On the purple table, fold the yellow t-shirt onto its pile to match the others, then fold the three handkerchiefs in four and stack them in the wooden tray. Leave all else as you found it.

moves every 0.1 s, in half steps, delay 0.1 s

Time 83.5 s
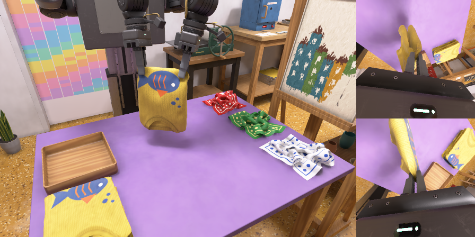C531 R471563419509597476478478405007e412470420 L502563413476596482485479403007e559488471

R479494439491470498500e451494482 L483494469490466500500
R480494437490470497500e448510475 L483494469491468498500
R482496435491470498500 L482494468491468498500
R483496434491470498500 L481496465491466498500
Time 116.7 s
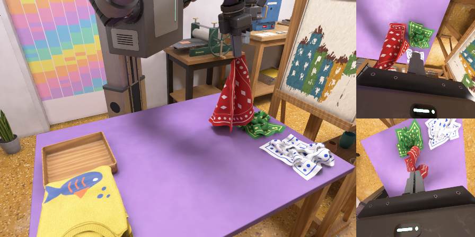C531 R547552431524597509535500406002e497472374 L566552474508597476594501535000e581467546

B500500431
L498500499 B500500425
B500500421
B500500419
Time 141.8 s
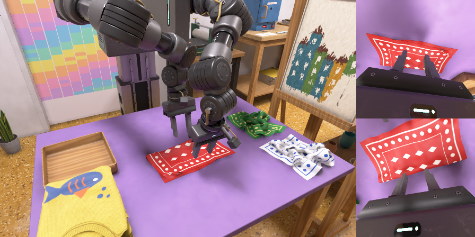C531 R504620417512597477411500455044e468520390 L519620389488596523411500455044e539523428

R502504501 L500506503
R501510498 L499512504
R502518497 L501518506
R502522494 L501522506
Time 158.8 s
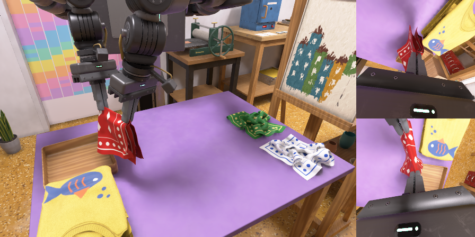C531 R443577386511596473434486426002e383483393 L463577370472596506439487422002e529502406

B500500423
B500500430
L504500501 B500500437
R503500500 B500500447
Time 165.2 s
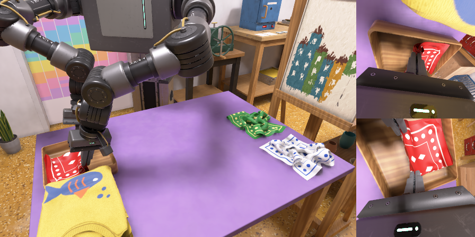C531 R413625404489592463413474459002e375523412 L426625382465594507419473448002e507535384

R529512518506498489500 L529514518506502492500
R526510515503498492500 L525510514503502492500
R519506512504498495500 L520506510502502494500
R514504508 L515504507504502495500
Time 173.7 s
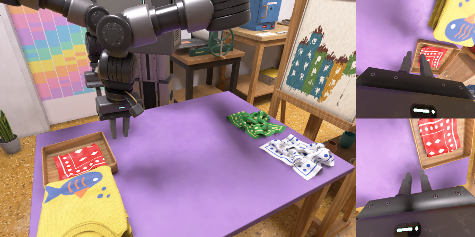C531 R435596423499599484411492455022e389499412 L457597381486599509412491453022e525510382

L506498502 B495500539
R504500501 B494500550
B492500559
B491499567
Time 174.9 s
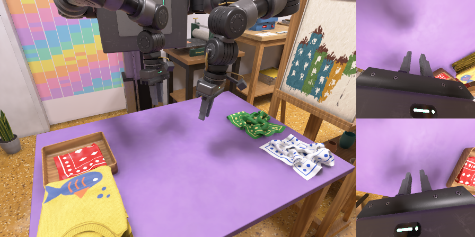C531 R483596435507599486447492415022e449499400 L524596410483599500450491414022e581510446

B492499563
B493500556
B494500546
B496500536
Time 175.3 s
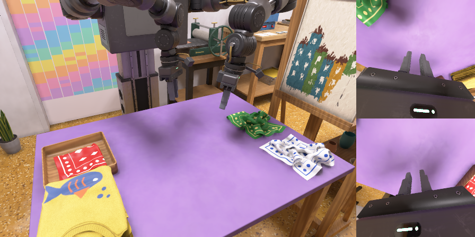C531 R497596444510599488464492407022e470499404 L541597428484599496467491406022e591510474

R497500498 L497500498 B497500525
B498500513
R497500498 B500500507
L497500498 B501500511
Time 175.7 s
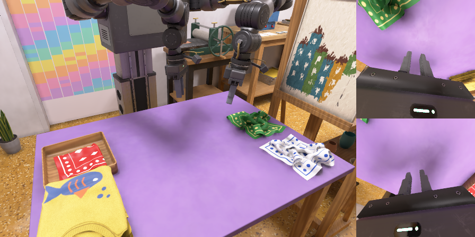C531 R502596449511599488472492404022e478499407 L548597436484599495474491404022e593510486

B502500522
L502500501 B503500535
L505500504 B505500546
R503500502 L505500504 B506500555
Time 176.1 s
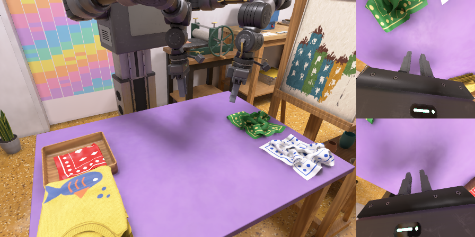C531 R506596451512599489477492403022e485499407 L552597440485599495480491402022e595510493

B506500563
B507500571
R500500503 B507500577
L500500503 B508500580
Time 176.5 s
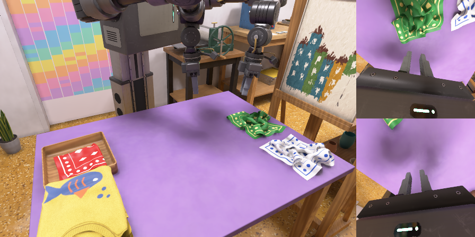C531 R521596460513599492498492400022e513499415 L569597460486599491500491400022e600510524

B508500583
B508500584
B508500581
B508500578
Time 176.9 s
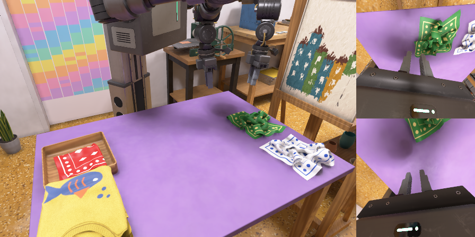C531 R535597474515599495518492402022e533499425 L582597483488599489521491403022e599510548

B507500574
B506500569
B506500560
R498500499 B505500549
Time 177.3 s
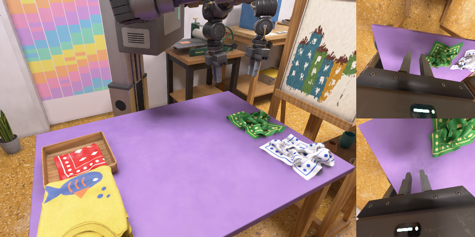C531 R545597490515599498539492408022e553499442 L589597509491599486541491409022e592510576

B504500539
L498498496 B503500528
B502500516
R498498496 L499500494
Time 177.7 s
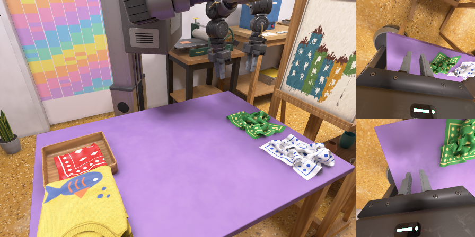C531 R549597499516599500549492413022e563499453 L590597524492599485552491415022e586510591

L500500497
R500500497
hold
hold
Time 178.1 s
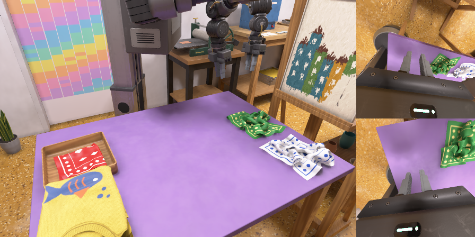C531 R550596500516599500550492414022e564499454 L590597524493599485552491415022e585510592

hold
R504500495500498500500 L500500497500496500500
R509502492500494500500 L499502492500490500500
R514504485502492501500 L500504487499484502500
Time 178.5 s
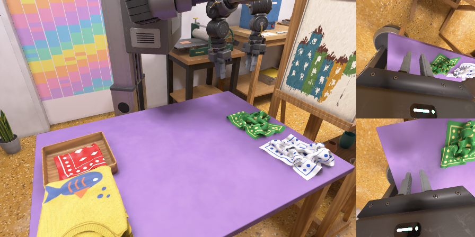C531 R550597500516599500551492414022e564499453 L591597524493599485553491416022e585510592

R520506480503490500500 L501506483499480502500
R527508475503486500500 L499508479499474502500
R529508472502484501503 L498508476497470500500
R532508469502484501500 L499508474497466500500
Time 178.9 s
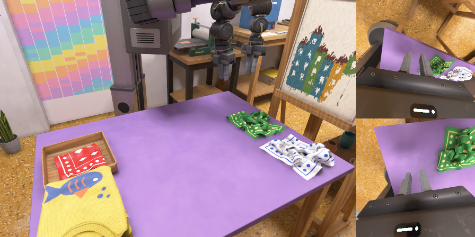C531 R554598496516599502557493418022e564500446 L591598521494598484565491424022e586512590

R530508470503482500500 L499508474499466502503
R530508470503482500500 L499508474499466502500
R532508469503482500500 L501508473497466500500
R532510469503484500500 L499508474496468502500
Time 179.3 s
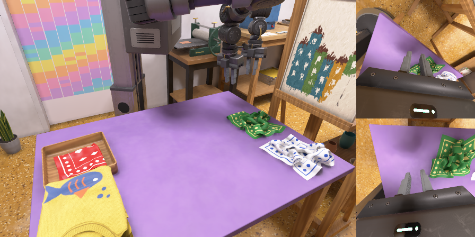C531 R561599490515599506567494426025e564503434 L590600516498598481581491442025e586515587

R532510469503484500500 L499508474498468503500
R532508472503484500500 L499510474499466502500
R532508472503482500500 L499508474497466500500
R530508470502482501500 L499508474497468500500
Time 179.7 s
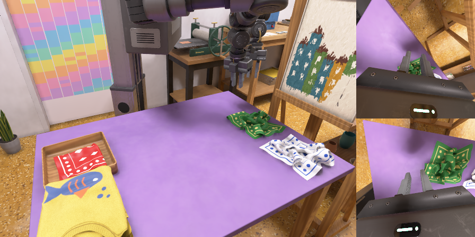C531 R567601484514599509575496435025e562505423 L591601510501598480593491464025e586518583

R530508470502482501503 L499508474499468502503e500506477
R533508470503484500500 L499508474499466502500e499508474
R533508470503484500500 L501508476497466500500e500506477
R530508470503482500500 L498510476497468500500e499510474
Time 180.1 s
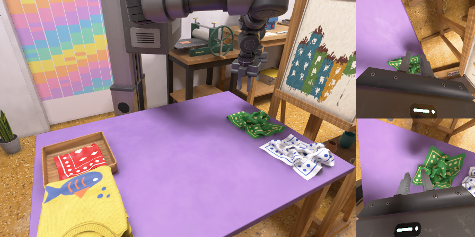C531 R574603477512599512583497445028e559507415 L591603505505598479599492487026e586520578

R530508470503482500500e488500476 L498510476499468502500e498512476
R532508472501484498500 L499506474498468503500
R533508470501484498500 L501508476497466500500
R530510470502482501500 L498510476497466500500
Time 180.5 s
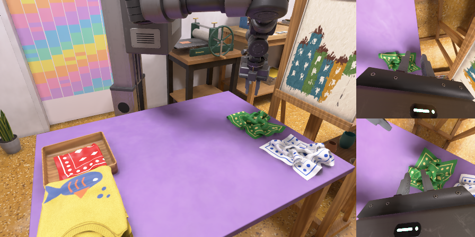C531 R581605471510598515589498455028e557508409 L591605500509597479599493511028e586523573

R532508469502482501503 L499508474499468502500
R532508469503484500500 L501508473499468502500
R532508472503484500500 L499508474499466502503e496500466
R532508472503484500500 L499508474497466500500e496496466
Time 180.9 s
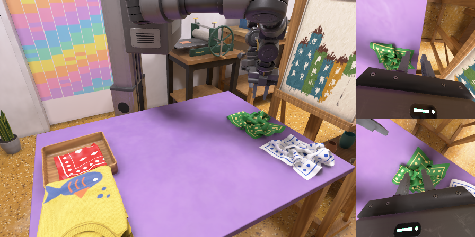C531 R588607464507598518595499468031e555509406 L591607494514597481593494537028e585525565

R532508472503482500500 L499508474497468500500e494500465
R530508470503482500500 L498508476499468502500e494496465
R532508469502482501500 L498508476499466502500e492490458
R532508469502484501500 L499508474497466500500e490496460
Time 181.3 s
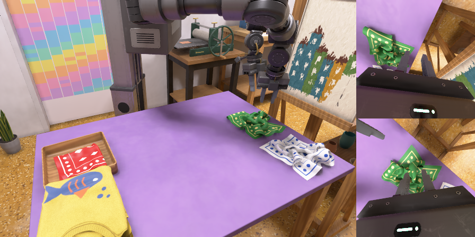C531 R594609459505598520598499479031e554510405 L591609489517597483583496556031e584525559

R532508472503484500500 L501508473497468500500
R530510470501484498500 L499508474496468502500
R532508472501482498503 L501508476498466503503
R532508472502482501500 L498508476499466502500
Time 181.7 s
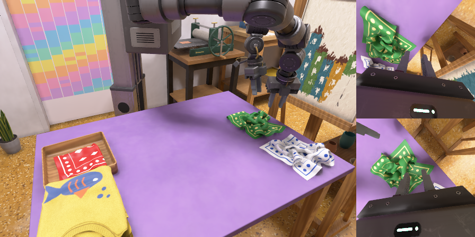C531 R601611453502597522600500491031e555511406 L591610484520597485567498574031e582525551

R532508472502484501500 L498508476497468500500
R528508474503486500500 L500506477497472500500
R521506479501488498500 L499506482499476502500
R517504485500490500500 L500504487500482500500
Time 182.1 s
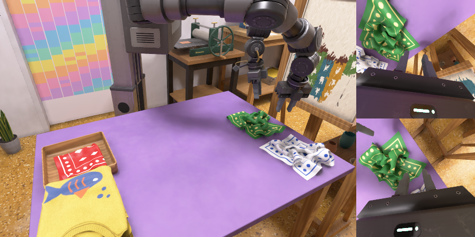C531 R607612447499597524600500503034e557512409 L591612479521597489548500587034e580528544

R513502490500494500500 L499504492500488500500
R506502495 L501502496500494500500
L500500497
hold
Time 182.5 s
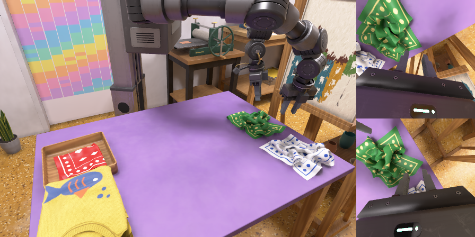C531 R610613444498597524600500508034e558513412 L591613477522597491540500592034e578529541

hold
R499504502500498500500 L502506501
R500512503 L503512500
R501522506500498500500 L506522499
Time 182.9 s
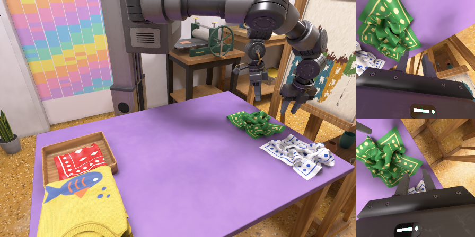C531 R610613444498597524600500509034e558514412 L591613477522597491540500592034e578529541

R500530507500498500500 L505528496498502499500
R500538510500498500500 L508538496498504499500
R499544512500496500500 L511544496
R500546513 L511546496500504500500
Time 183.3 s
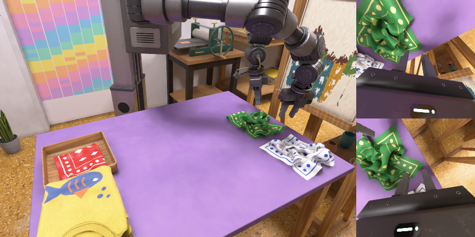C531 R610619446497597524599500510034e559518414 L592619476522597490541500591034e577533540

R500544513500496500500 L509544495e490522490
R500540510 L508540496e492518491
R498534509498496499500 L506532495498502499500
R499524504 L505524496
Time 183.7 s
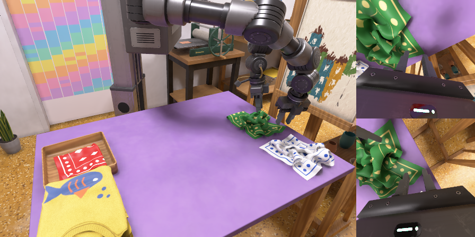C531 R610628448496597524599501513034e560525418 L594628475522597490543500590034e575538538

R499516504 L504516498500502500500
R499508504 L503508500
L500502500
R500500500
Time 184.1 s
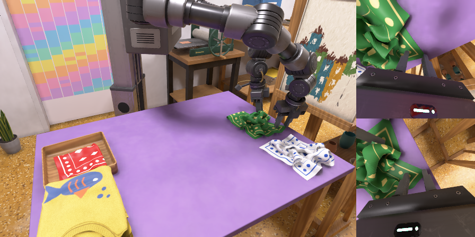C531 R610632449496597523599500514034e560528420 L595632474522597489544500590034e574540537

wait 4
L499500502
hold
hold
hold
L502500501
R499504502 L502502501
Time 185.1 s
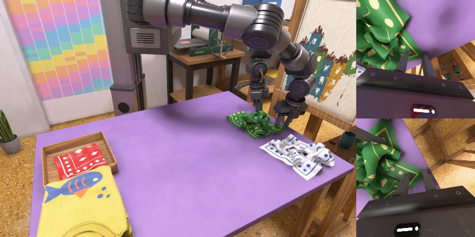C531 R610632449497597523599500514034e560528420 L595632475522597489544500590034e574540538

R500506503 L501504498
R500506503 L501506498
R499506502 L501506498
L500506500
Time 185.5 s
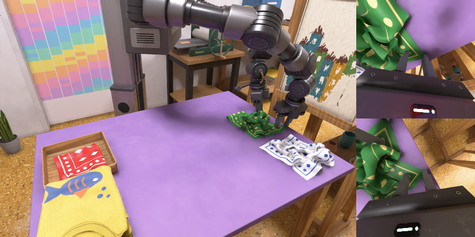C531 R610633450497597523599500514034e560529421 L595633475522597489544500590034e574541537

R499508502 L501504498
R500508500502500501500 L501506498
R497506500502500501494 L501506498499500502494
hold
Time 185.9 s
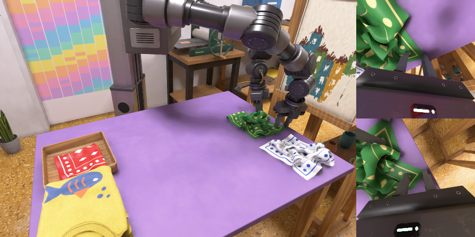C531 R610633450497597524599500514034e560529421 L595633475522597489544500590034e574541537

R497508500500500500492 L500506497500500500492
R497508500 L498506496
R496508499502500501494
R496508499 L499504494
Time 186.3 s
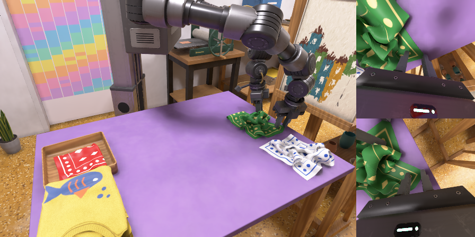C531 R609633450497597524599499514021e560529420 L595633474522597490544500590034e573541537

R496508499499500502497 L499506494
R494508498499500502500 L499506494499500502492
R494508498500500500496 L498506496
L498504496500500500493
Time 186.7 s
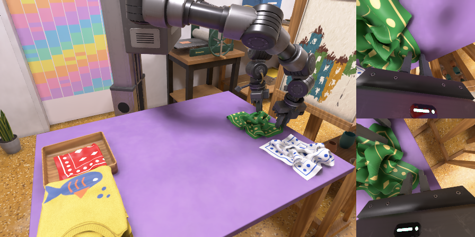C531 R609633450497597524599500514014e560529419 L595633474522597489544500590019e573541536

R496508499500500503494 L498506496
L500506497500500500495
R497508500499500502497
L500506500499500502497
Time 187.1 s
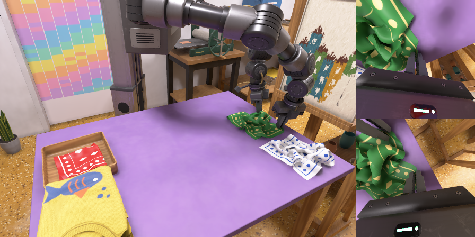C531 R609633450497597524599500514000e560529419 L595633473522597489544500590005e573541536

R498508499
R498508499502498501500
hold
L501506498500500500497
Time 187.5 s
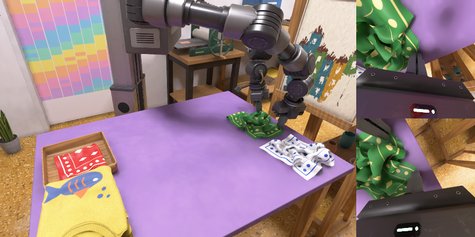C531 R609633450497597524599500514000e560528419 L595633473522597489543500590002e573542536

L500506500
hold
L501506498
hold
R498506499
R498508499
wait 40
R498504499499502502500 L500504500500502497500
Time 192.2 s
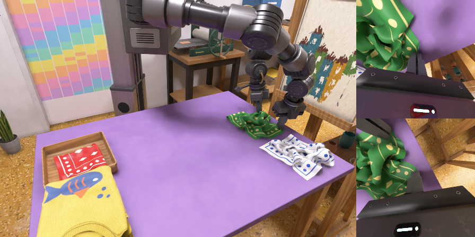C531 R608633450497597524599500514000e560528419 L595633473522597489543500590002e573542536

R500498497497502500500 L500502500498502493500
R501490496496500499500 L501500498495502491500
R499482494494500501516 L500496500494500488500
R499472494490502500500 L499494502492500484500
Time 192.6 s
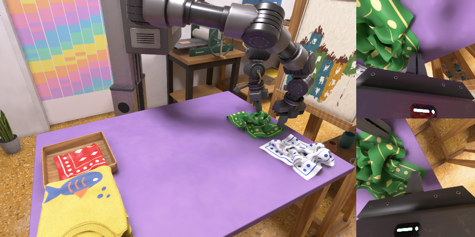C531 R608632449497598522599500514000e560527419 L595633473527595487544500590002e574542538

R498468496486502499529e502478501 L499494502492500484500
R498466496486500499500 L499494502491500486500
R497472498488498499514 L498496503494500488500
R498478499491500498500 L498498503495500491500
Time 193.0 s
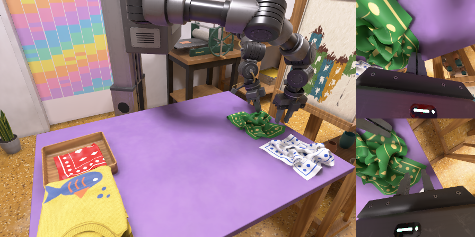C531 R608625448498599513599500513035e561522419 L595632474537591482544500590002e575542542

R498484499493500500500 L499500502498500493500
R498492499
R498498499497500500500
hold
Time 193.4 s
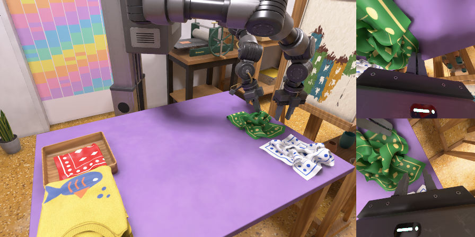C531 R608622448498600509599500513036e561519419 L595632474541589480544500590002e576543543

hold
R500504503500498500500
R500510503500496500500
R499516504500496500500
R500520503498494499500
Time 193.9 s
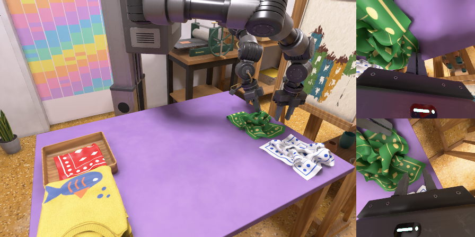C531 R608623448498600508599500515036e561519420 L595632474540589480544500590002e576543543

R501526506498492499500
R502530507498490499500
R502528507498492499500
R501524506498494499500
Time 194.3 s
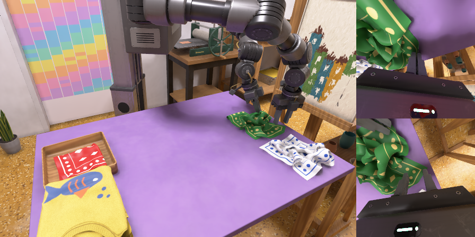C531 R608628449498600508598500520036e562523423 L595632474540589480544500590002e576543543

R500518503500494500500
R502512501
R499506502500498500500
hold
